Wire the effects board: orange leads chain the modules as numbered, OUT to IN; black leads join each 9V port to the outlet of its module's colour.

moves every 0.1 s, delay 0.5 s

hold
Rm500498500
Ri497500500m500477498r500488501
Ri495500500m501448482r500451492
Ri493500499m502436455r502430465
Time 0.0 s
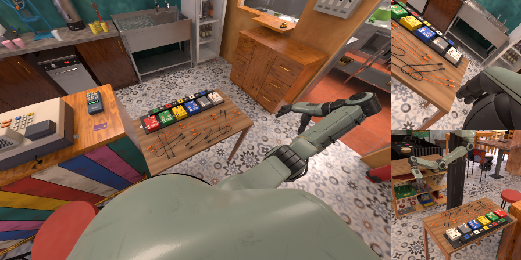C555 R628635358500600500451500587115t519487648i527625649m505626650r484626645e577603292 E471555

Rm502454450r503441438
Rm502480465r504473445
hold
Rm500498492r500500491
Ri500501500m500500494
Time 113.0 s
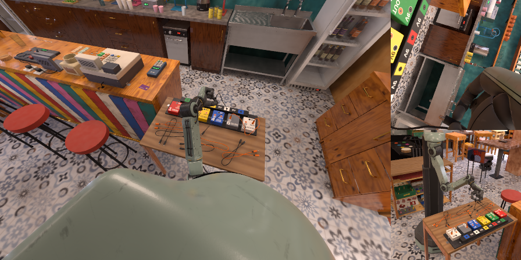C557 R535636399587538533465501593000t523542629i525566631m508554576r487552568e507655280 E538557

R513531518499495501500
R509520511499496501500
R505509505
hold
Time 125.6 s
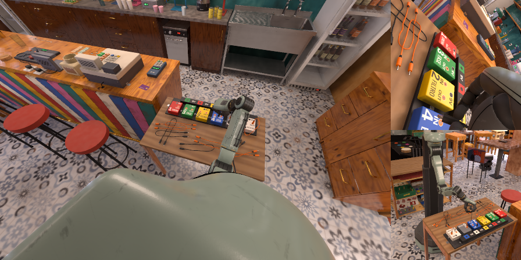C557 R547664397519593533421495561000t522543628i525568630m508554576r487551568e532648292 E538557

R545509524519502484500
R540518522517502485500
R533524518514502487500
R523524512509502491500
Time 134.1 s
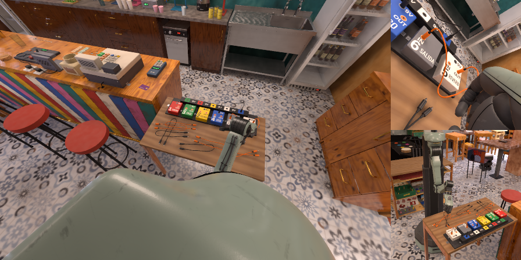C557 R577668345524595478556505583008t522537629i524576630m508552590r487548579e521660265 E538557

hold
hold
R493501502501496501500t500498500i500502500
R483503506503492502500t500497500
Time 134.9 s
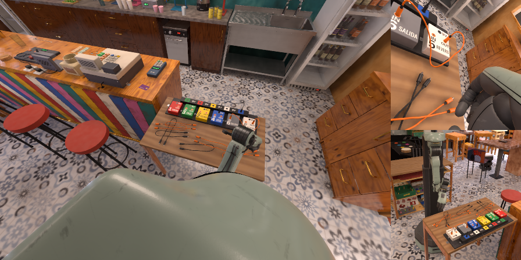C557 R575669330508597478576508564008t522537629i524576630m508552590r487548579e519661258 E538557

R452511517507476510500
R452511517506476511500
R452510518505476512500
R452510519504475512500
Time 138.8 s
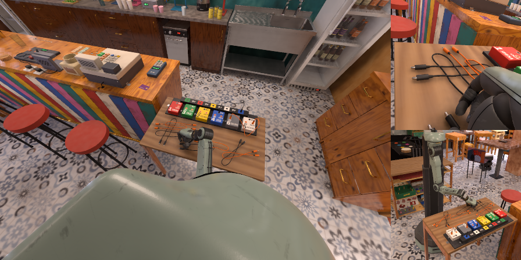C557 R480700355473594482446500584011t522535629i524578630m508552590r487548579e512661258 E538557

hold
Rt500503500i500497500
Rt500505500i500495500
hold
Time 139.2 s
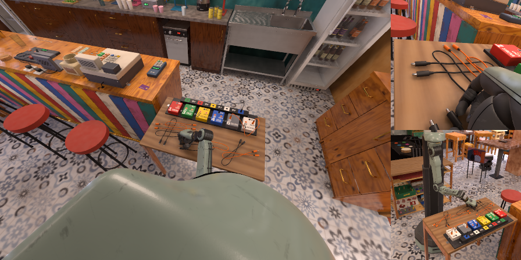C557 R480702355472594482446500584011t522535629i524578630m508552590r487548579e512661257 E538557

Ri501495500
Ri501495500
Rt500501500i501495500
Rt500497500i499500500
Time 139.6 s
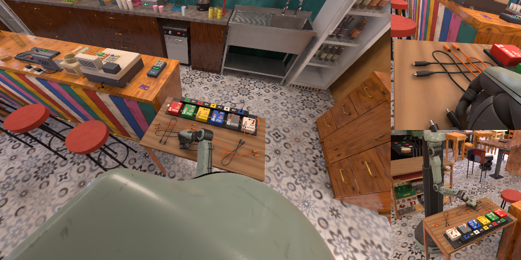C557 R480702355472594482446500584011t522535629i524577630m508552590r487548579e512661257 E538557

Rt500502499i500497499m500500499
Rt501506497i501494497m500499496r500500497
Rt501508497i502492497r500500496
Rm500500496
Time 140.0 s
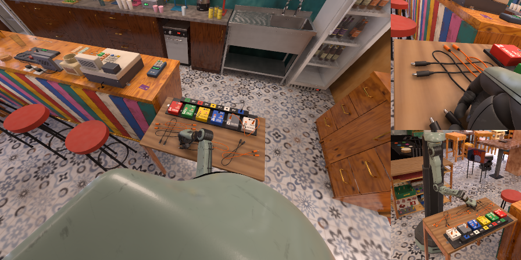C557 R480702355472594482446500584003t522539629i524571631m508552590r487548579e512661257 E538557

Rt501506498i501494497m500500496r500500496
Rt500507498m500500496
Ri500494497m500500496r500500497
Rt501506498i501494498m500500496r500501497
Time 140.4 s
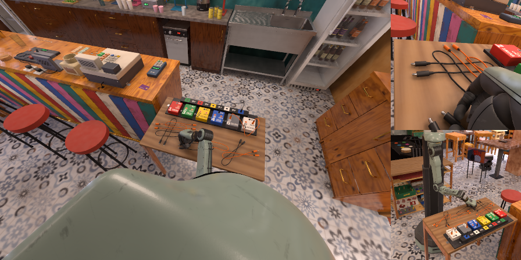C557 R480702355472594482446500584001t522540628i525568630m508552589r487548579e512661257 E538557

Rt501506498m500500496r500501497
Ri501493497m500500496r500501497
Rt501508497i501492496m500501497
Rr500501498
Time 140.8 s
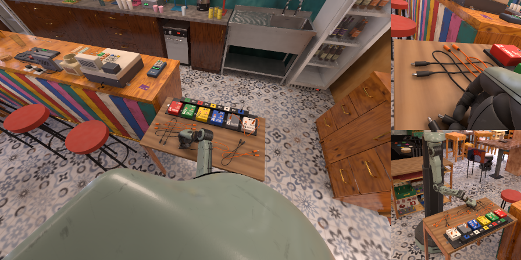C557 R480702355472594482446500584000t523541628i525567630m508552583r487548573e512661257 E538557

Rm500502499r500502499
Rr500502499
hold
hold
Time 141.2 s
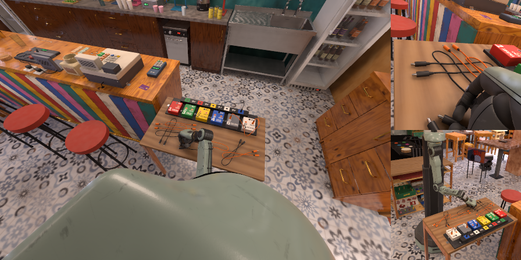C557 R480702355472594482446500584000t522542628i525566631m508552578r487549570e512661257 E538557

hold
hold
hold
hold
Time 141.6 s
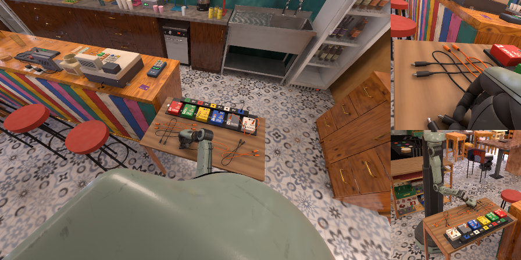C556 R480702355472594482446500584000t522542628i525566631m508554576r487551568e512661257 E538557

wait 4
R500498500
R500493500500500499500
R500485499501501498500
R499477499503503496500t501507497i502493496
R498469498505506491500t500506498i501494497
R496463497507508486500t501507497i501493496
R497462496509509482500i501492496
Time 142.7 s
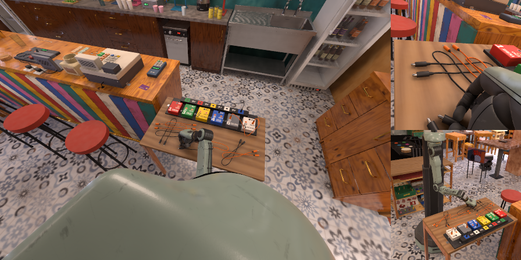C557 R480701355472594482446500584000t522542628i525566631m508554576r487551568e512661257 E538557

R499463497509509479500t501508497
R501464498509508478500
R503463499509507477500
R504463500509506476500
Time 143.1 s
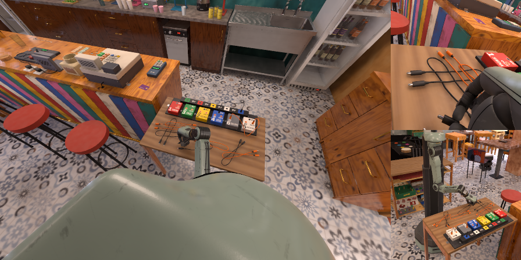C557 R480690355482598490452500588000t522542628i525566631m508554576r487551568e511662255 E538557

R505462500508505475500
R506461500507505475500
R507458501506506475500
R508455503505507476500
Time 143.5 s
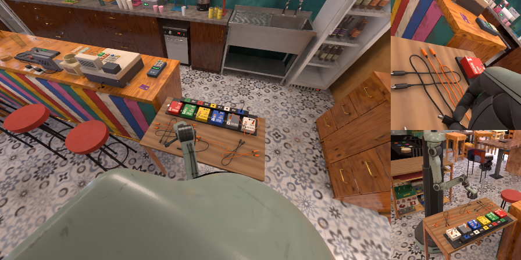C557 R481673354513599505464500593000t522542629i525566631m508554576r487551568e509662254 E538557

R510453504503507478500
R512453505502507480500
R513452506502507482500
R513452507502507484500
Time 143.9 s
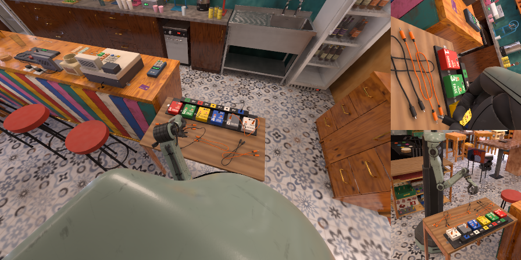C557 R486655354548587515473499596000t522542629i525566632m508554576r487551568e503661260 E538557

R515452508501508486500
R516453508500508488500
R516456508500507490500
R514462507500506492500
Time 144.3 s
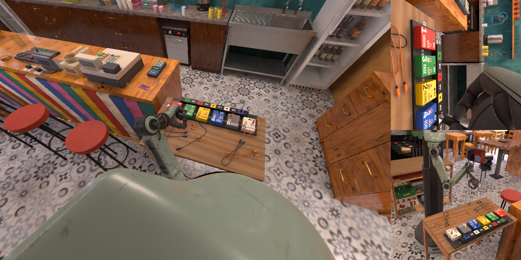C557 R491634356573567513483500599000t522542629i525566632m508554576r487551568e492657271 E538557

R510472504500505494500
R507482502500503496500
R504491501
R501497501500501499500t501506497i501494496r500500499
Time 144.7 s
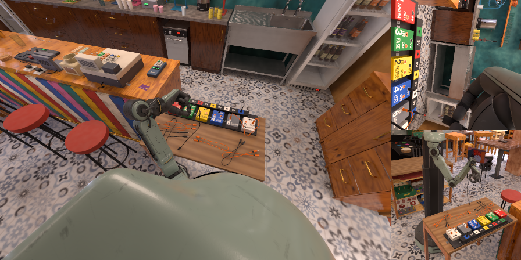C557 R499612359585552504495500600000t522542629i525566632m508554576r487551568e483649284 E538557

Rt501503498i501496497
Rm500500501r500500501
Rm500499502
Rt501504499r500499502
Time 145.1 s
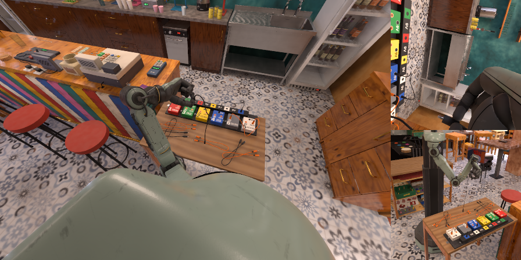C557 R503601360589545499501501600000t522542629i525566632m508554576r487551568e479643293 E538557

hold
hold
hold
hold
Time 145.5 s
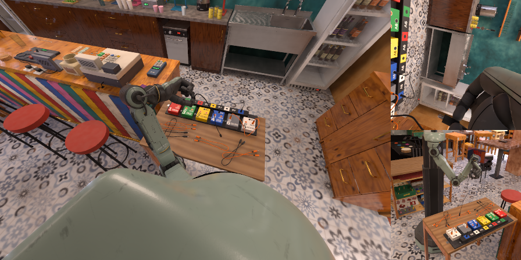C557 R503601360589545498502501600000t522542628i525566631m508554576r487551568e478643293 E538557

hold
hold
hold
hold
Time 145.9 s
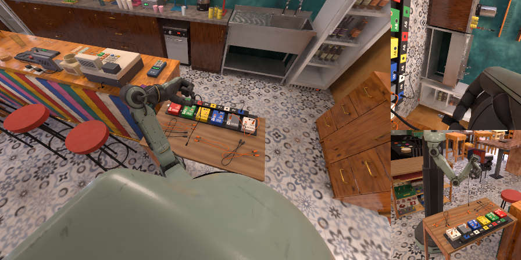C557 R503601360589545498502501600000t522542629i525566631m508553578r487551569e478643293 E538557

hold
hold
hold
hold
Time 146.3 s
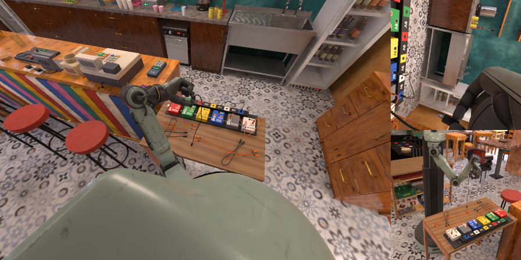C557 R503601360589545498502501600000t523542629i525566631m508553578r487551569e478643293 E538557

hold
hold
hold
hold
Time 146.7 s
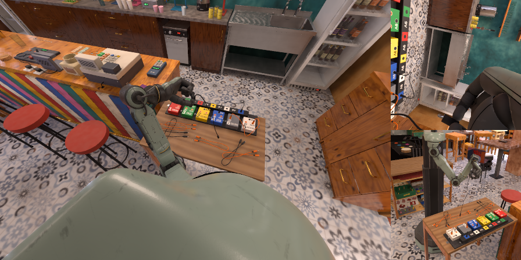C557 R503601360589545498502501600000t523542629i525566631m508553578r487551569e478643293 E538557

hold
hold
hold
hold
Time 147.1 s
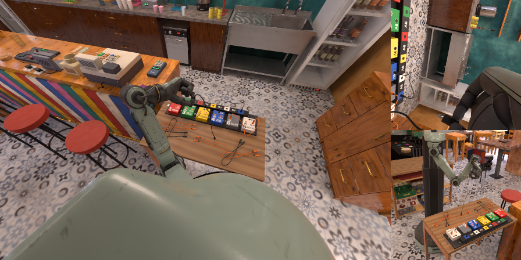C557 R503601360589545498502501600000t523542629i525566631m508553578r487551569e478643293 E538557

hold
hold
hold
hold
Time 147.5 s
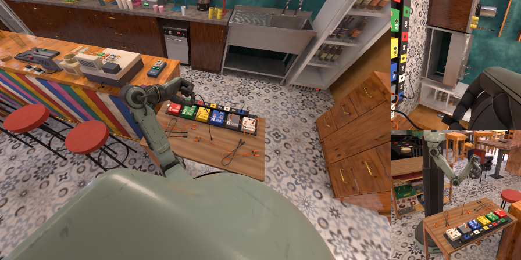C557 R503601360589545498502501600000t523542629i525566631m508553578r487551569e478643293 E538557

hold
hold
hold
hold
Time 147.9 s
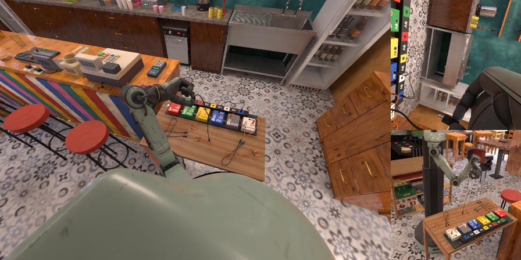C557 R503601361589545498502501600000t523542629i525566631m508553578r487551569e478643293 E538557

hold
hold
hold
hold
